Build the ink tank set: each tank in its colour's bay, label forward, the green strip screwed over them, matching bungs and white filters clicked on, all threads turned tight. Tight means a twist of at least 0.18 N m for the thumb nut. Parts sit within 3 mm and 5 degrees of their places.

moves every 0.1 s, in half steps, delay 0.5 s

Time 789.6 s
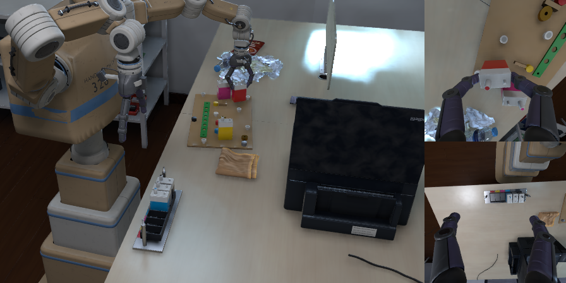C533 R453679545500600500525500597126t500426646i500574647e410605508 L533750742500600500405500469048t500532646i500468646e483659731

L450470397499578503500e514476481
L449470400499580503500e519470474
L448470398499586503500e523470469
L449470400499590503500e528466455
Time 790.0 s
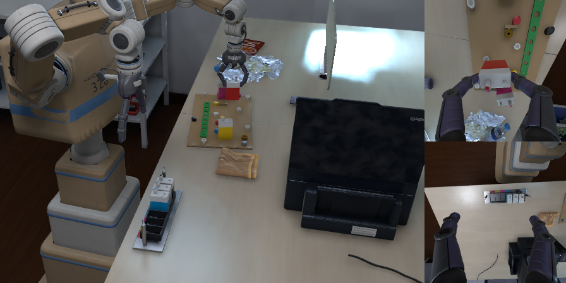C533 R452679545500600500525500597126t500426646i500574647e410605508 L525741724501600501400501503048t500532646i500468646e477653739

L450470397499592503500e532460443
L451474398499592503500e532460436
L450482397499594503500e534468428
L450490397498594501500e534478421
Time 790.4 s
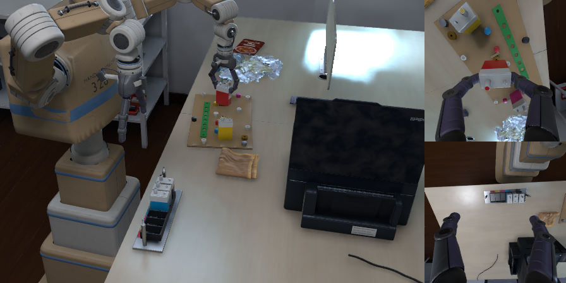C533 R452680545500600500525500597126t500426646i500574647e410605508 L515735703501600501417501555048t500532646i500468646e478648737

L447494396498594501500
L449496400499592503500
L449498395499592503500
L450498397500588500500
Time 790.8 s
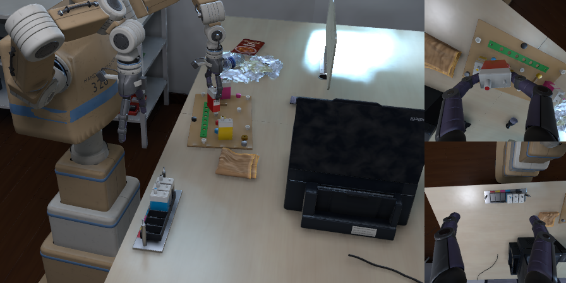C533 R452680545500600500525500597126t500426646i500574647e410605508 L505730682501600501469500595048t500532646i500468646e484640726

L450496397500584500500e507488390
L449498400498582501500e497486392
L449498400498578501500e490492392
L450496401498572501500
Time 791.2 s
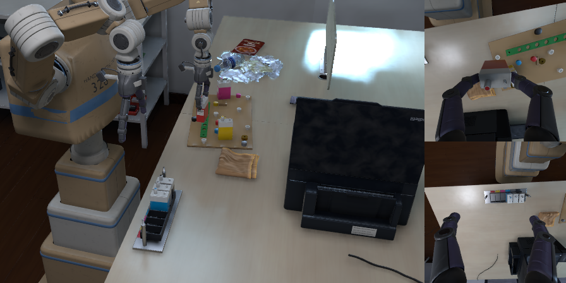C533 R452679545500600500525500597126t500426646i500574647e410605508 L495729660500600501536499593048t500532646i500468646e491636708

L450496401498568501500
L453498406498560501500
L459498419499554498500
L469496441499544498500
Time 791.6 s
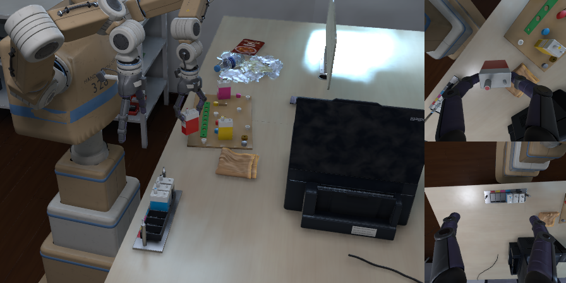C533 R452680544500600500525500597126t500426646i500574647e410605508 L484729638500600501585499553048t500532646i500468646e492633684

L482496469497528499500
hold
hold
hold
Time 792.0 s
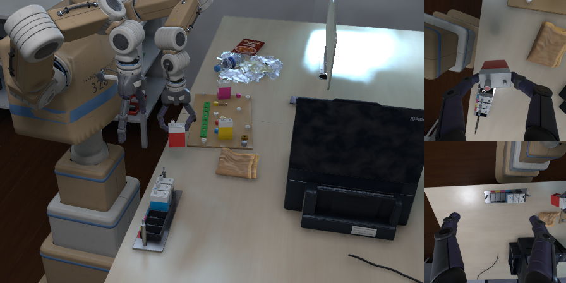C533 R452680544500600500525500597126t500426646i500574647e410605508 L474729617500600501600500505048t500532646i500468646e487633662

hold
hold
L501498504
L502498506
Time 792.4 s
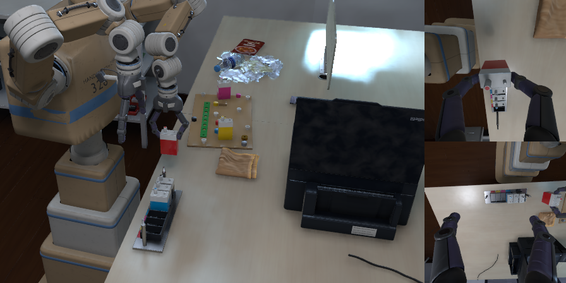C533 R452680544500600500525500597126t500426646i500574647e410605508 L470729609500600500599500484048t500532646i500468646e483633654

hold
hold
hold
B500498500
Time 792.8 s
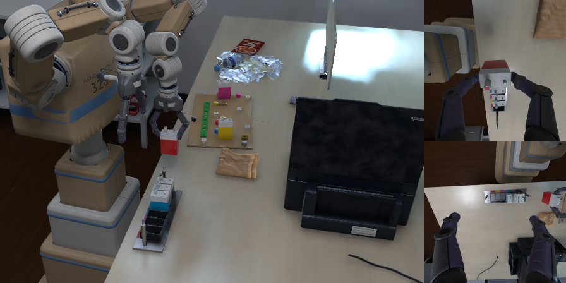C533 R452680544500600500525500597126t500426646i500574647e410605508 L470729609500600500599500484048t500532646i500468646e484633655

B501491500
B503480500
B504467500
B505456500
B507446500
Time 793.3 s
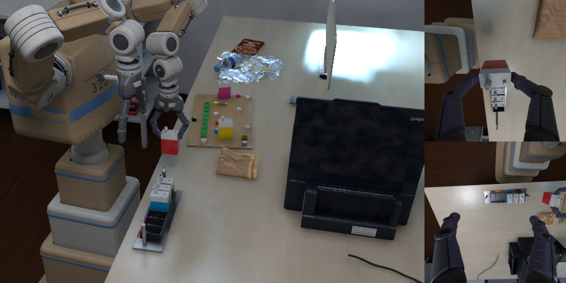C533 R452680544500600500525500597126t500426646i500574647e410605508 L471729609500600500599500484048t500532646i500468646e484633655

B508440500
B508435500
B508434500
B508436500
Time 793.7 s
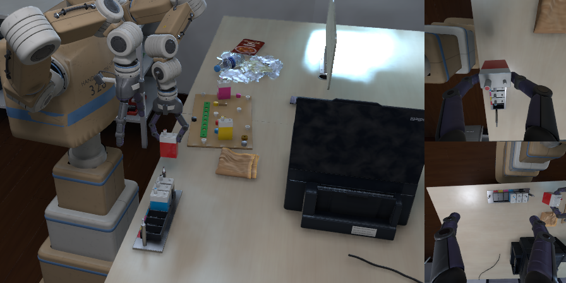C533 R452679538500600500525500597126t500426646i500574647e409605501 L470729602500600499599500484048t500532646i500468646e483633647

B507440500
L500498507500500500500 B507445500
B506453500
B505461500
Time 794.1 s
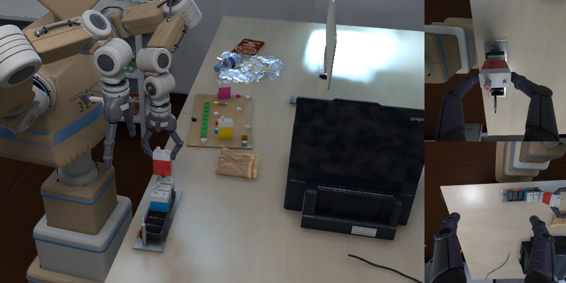C533 R448680512500600500525500597126t500426646i500574647e406605476 L466729577500600500599500484048t500532646i500468646e479633623

B503473500
B501487500
hold
L499496506
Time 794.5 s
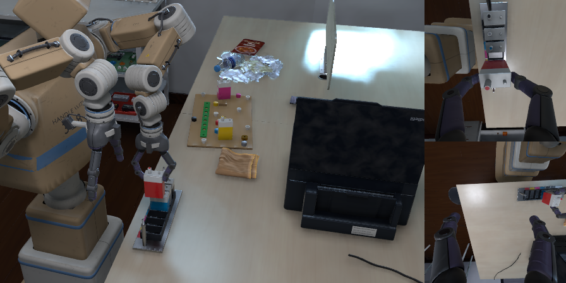C533 R444680486500600500525500597126t500426646i500574647e402605450 L463729551500600500599500484048t500532646i500468646e476633597

hold
hold
hold
hold
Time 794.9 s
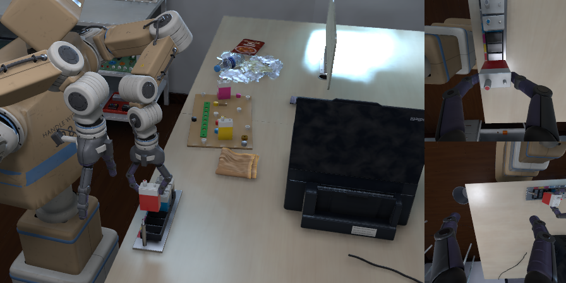C533 R443680473500600501525499597126t500426646i500574647e401605439 L461729538500600501599500484048t500532646i500468646e475633585

hold
hold
hold
hold
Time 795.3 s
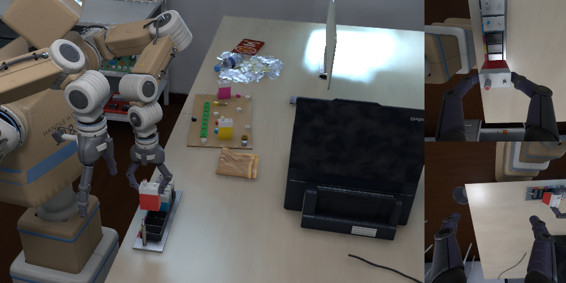C533 R443680474500600500525500597126t500426646i500574647e400605438 L461729539500600500599500484048t500532646i500468646e474633585

hold
hold
hold
L499514503
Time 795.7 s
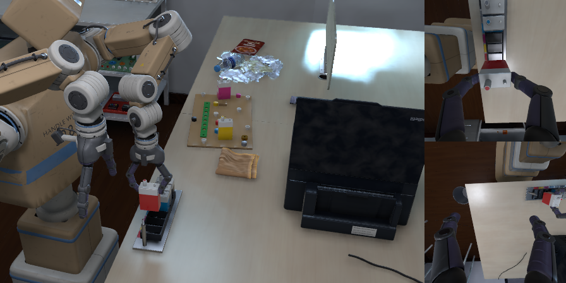C533 R443680474500600500525500597126t500426646i500574647e400605438 L461729539500600500599500484048t500532646i500468646e474633585

L498534501498502501500
L498542501
L498540501
L498540501
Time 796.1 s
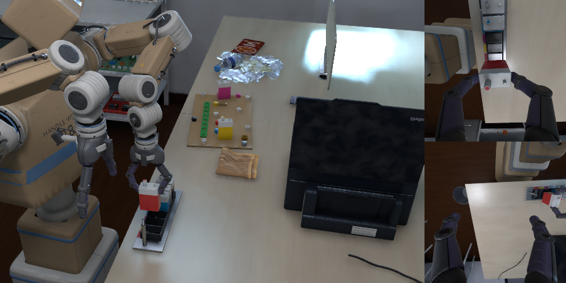C533 R443680474500600500525500597126t500426646i500574647e400605438 L461729539500600500599500484048t500532646i500468646e474633585

L499540503
L498540504
L498540504
L499532503
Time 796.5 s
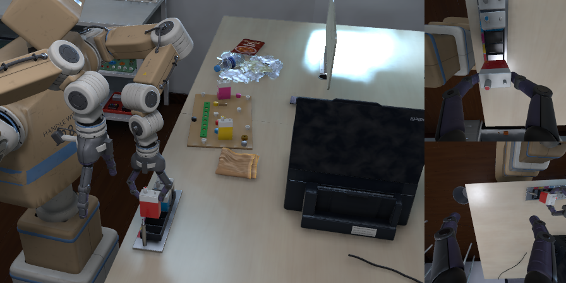C533 R443680474500600500525500597126t500426646i500574647e400605438 L461737539500600500599500483048t500532646i500468646e475638584

L498524501
L498518501
L499516503
L498516504
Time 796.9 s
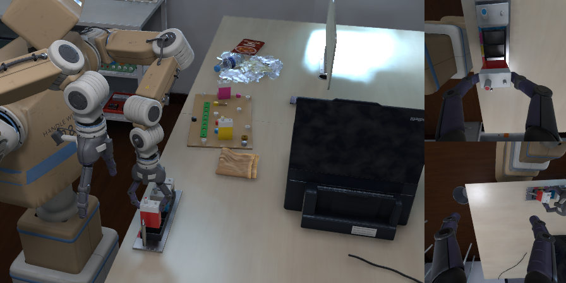C533 R443680474500600500525500597126t500426646i500574647e400605438 L461746539500600500599500483048t500532646i500468646e476645582

L498516504
L499514503
L498510501
L498504501
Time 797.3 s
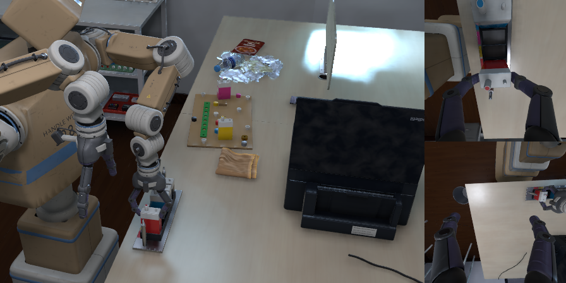C533 R443680474500600500525500597126t500426646i500574647e400605438 L461752538500600500599500483048t500532646i500468646e476649580

hold
hold
Lt500489498i500516497
L498498501500498500500t500499500i500501500
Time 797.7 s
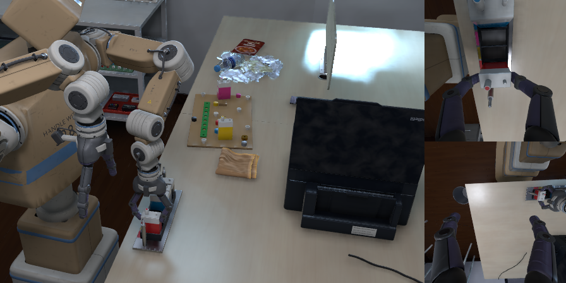C533 R443680474500600500525500597126t500426646i500574647e400605438 L461756539500600500599500483048t500532646i500468646e476652580

L498498501500496500500t500502500i500498500
L498492504500496500500t500504500i500496500
L498468504t500506500i500494500
L500440507t500506500i500494500e500454512
L511430531t500504500i500496500e511444536
L522438560500498500500t500501500e521446562
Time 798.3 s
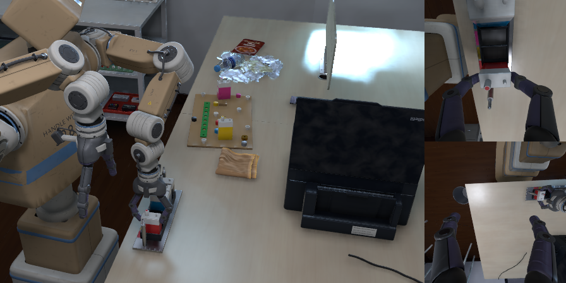C533 R443680474500600500525500597126t500426646i500574647e400605438 L461756539500600500599500484049t500533646i500467647e476653579

L533464584500496500500
L538488599
L544496608500496500500
L541500607
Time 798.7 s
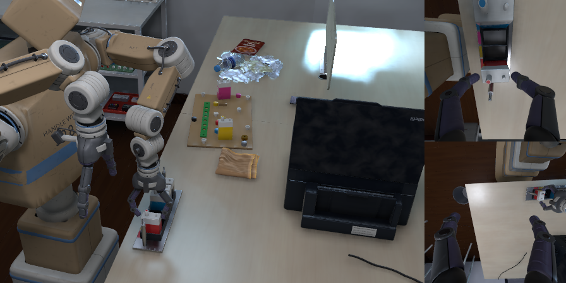C533 R443680474500600500525500597126t500426646i500574647e400605438 L461750539500600500599500486060t500539646i500462647e476648581

L542500609503496501500
L542500609503496501500e502494602
L540498605500494500500e493494607
L541498604500494500500e487506609
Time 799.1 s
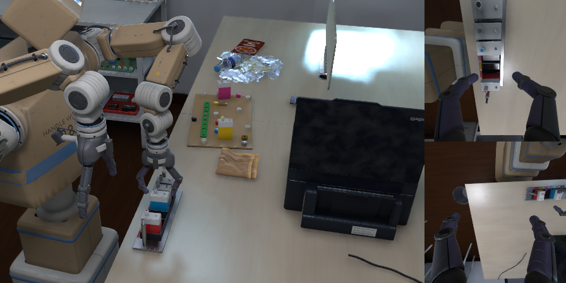C533 R443680474500600500525500597126t500426646i500574647e401605438 L468742555500600499599500487063t500540646i500460647e482640597

L541500604502496499500e482522607
L541500607502496499500e473534613
L541500604502494499500e466528601
L541500604502494499500
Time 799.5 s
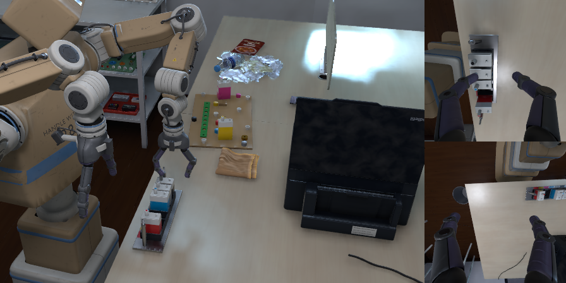C533 R443680474500600500525500597126t500426646i500574647e400605438 L477742577500600500600500490063t500540646i500460647e485639620

L541498604502494499500
L541498604502494499500e458522568
L541498604502494499500
L541500604502496499500
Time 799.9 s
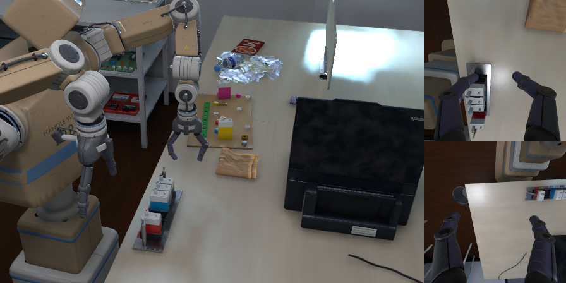C533 R443680474500600500525500597126t500426646i500574647e400605438 L486742600500600499600500494063t500540646i500460647e480643645

L541498604502496499500
L540498603502496499500
L542498601502496499500
L543498603502496499500
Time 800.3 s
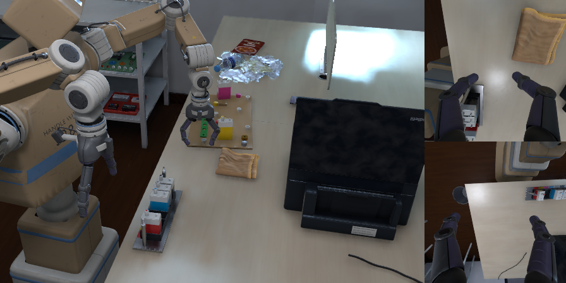C533 R443679474500600500525500597126t500426646i500574647e400605438 L496742622500600499600500498063t500540646i500460647e471647663

L543498603503496498500
L540496595503496498500
L533496581
L526496562502498499500e525516479
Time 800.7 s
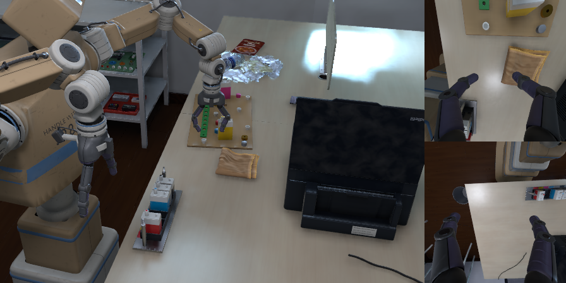C533 R443679475500600500525500597126t500426646i500574647e400605438 L505743644499600499600501502063t500540646i500460647e464650671

L515496533
hold
hold
hold
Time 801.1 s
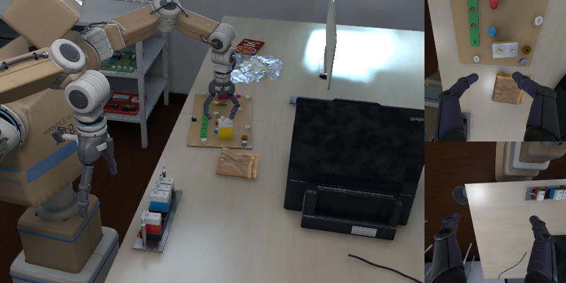C533 R443679475500600500525500597126t500426646i500574647e400605438 L514743667499600499600501505063t500540646i500460647e465652671

hold
hold
L498496497
L497496495
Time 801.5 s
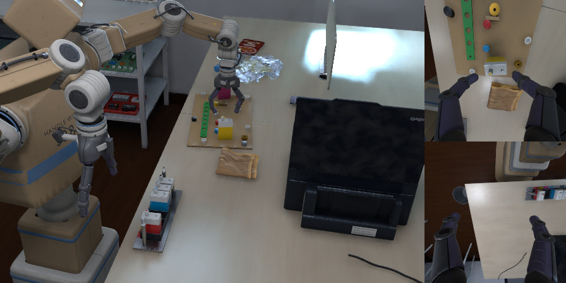C533 R443679475500600500525500597126t500426646i500574647e400605438 L518743675499600499600501506063t500540646i500460647e468654668

hold
L495496496
hold
hold
hold
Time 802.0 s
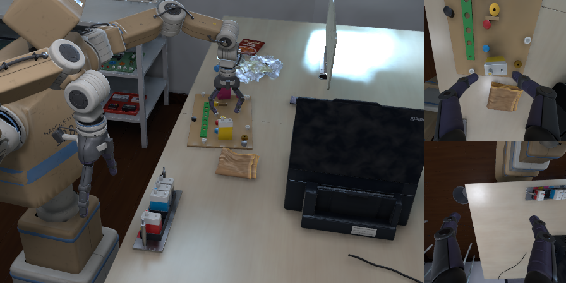C533 R443679475500600500525500597126t500426646i500574647e400605438 L518743675500600500600500506063t500540646i500460647e468654668

hold
hold
L499522498
L502544499502498499500
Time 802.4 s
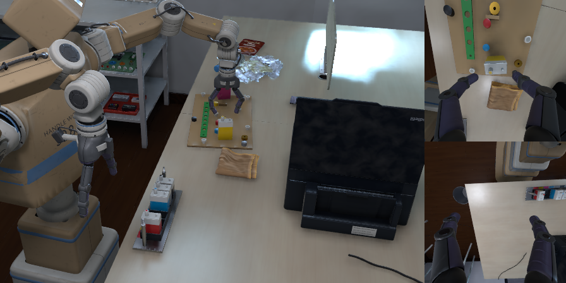C533 R443679475500600500525500597126t500426646i500574647e400605438 L518743675500600500600500506063t500540646i500460647e467654668

L502550499
L499540498
L496530498499500498500
L496520498
L496508498
hold
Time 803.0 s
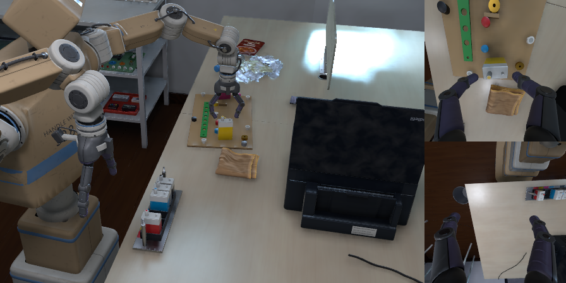C533 R443679475500600500525500597126t500426646i500574647e400605438 L518750675500600500600500507063t500540646i500460647e469656667

hold
L497496499
hold
Lt500495500i500505500
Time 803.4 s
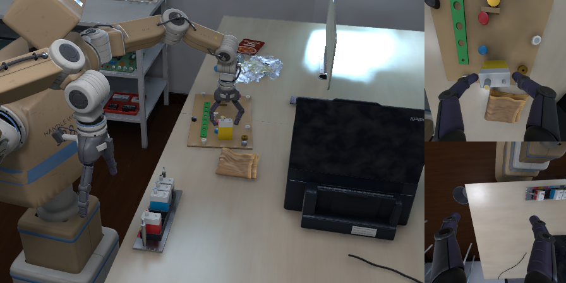C533 R443679475500600500525500597126t500426646i500574647e400605438 L518756675500600500600500507063t500540646i500460647e470660666

L499496498500502500500
L499496498500504500500t500495500i500505500
L496496498500504500500t500495500i500505500
Lt500495500i500505500
L497496499500504500500t500495500i500505500
Lt500494499i500510498
L496496498500504500500t500486497i500522495
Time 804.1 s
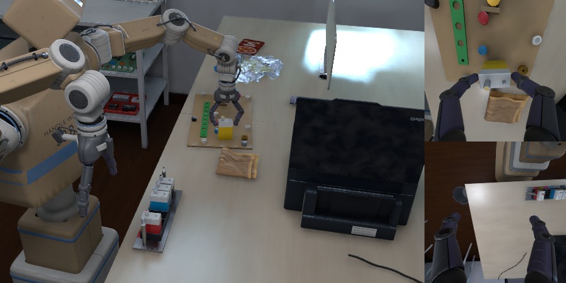C533 R443679475500600500525500597126t500426646i500574647e400605438 L518756675500600500600500506057t500537646i500463647e470661666

Lt500480494i500531490
L499494498502504499500
L496482493t500478494i500531490
L490458480500502500500t500479494
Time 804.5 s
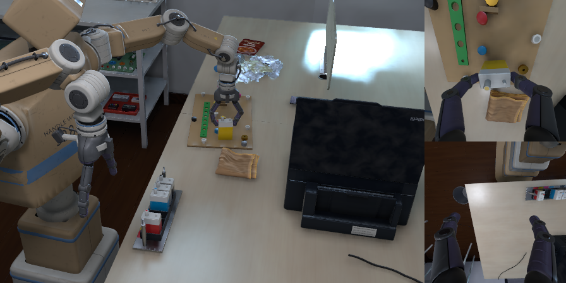C533 R443679475500600500525500597126t500426646i500574647e400605438 L518756675500600500600500504051t500533646i500466647e470661666

L479448456
L465454425500502500500
L456464407
L455470401500502500500
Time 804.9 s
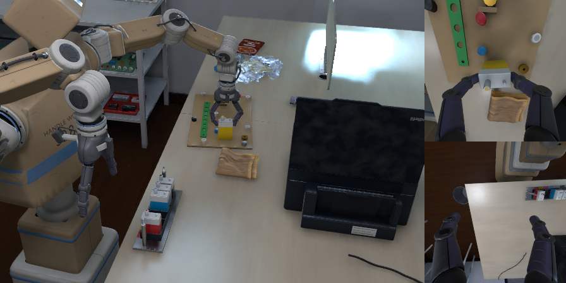C533 R443679475500600500525500597126t500426646i500574647e400605438 L518756675500600500600500501048t500532646i500467646e470660666

L453474399498504501500
L453474399
L452474397499504503500
L452476397499504503500e528480473
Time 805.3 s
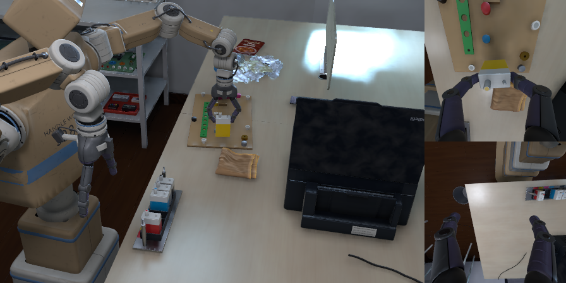C533 R443679475500600500525500597126t500426646i500574647e400605438 L514748666500600500600500500048t500532646i500467646e465655671

L454476396498504501500e535470458
L453474395498504501500e538462452
L452474397499504503500
L451474396499504503500
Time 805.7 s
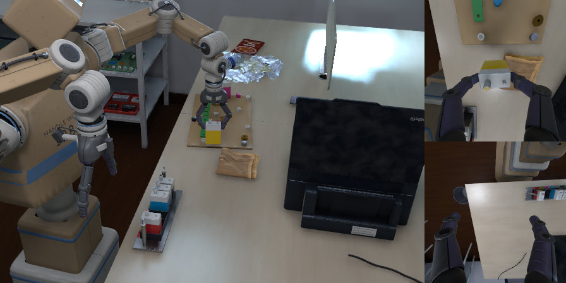C533 R443679475500600500525500597126t500426646i500574647e400605438 L505743644501600500600499498048t500532646i500467646e463654672

L453472395498504501500e541464423
L452474397498504501500e537460414
L453474399499504503500e534466409
L454474396499506503500e530476407
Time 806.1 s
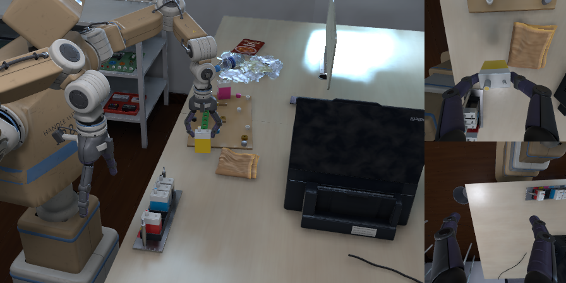C533 R443679475500600500525500597126t500426646i500574647e400605438 L496738623502600500600498494048t500532646i500467646e470648665

L453478399e523482404
L453484399498504501500e516486399
L453490399e509490396
L453496399498504501500
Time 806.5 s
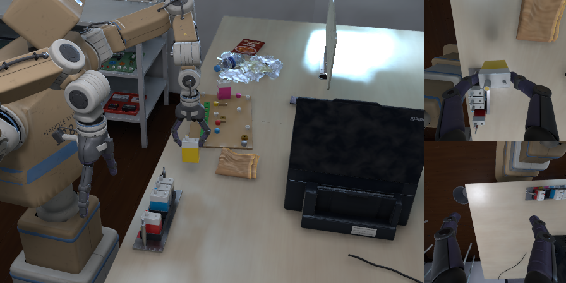C533 R443679474500600500525500597126t500426646i500574647e400605438 L486733602501600501600499492048t500532646i500467646e478641649

L452500397
L456502402498504501500
L459500412
L466498429499502498500
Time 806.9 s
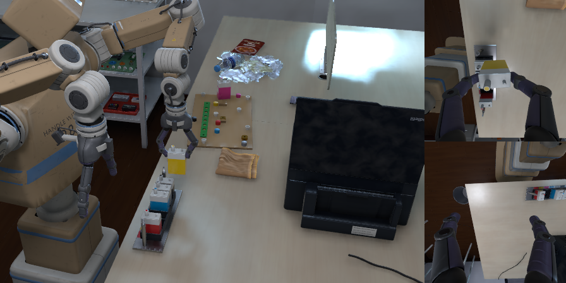C533 R443680474500600500525500597126t500426646i500574647e400605438 L477729579500600501599500488048t500532646i500467646e483636627

L477498453
L490498480
hold
hold
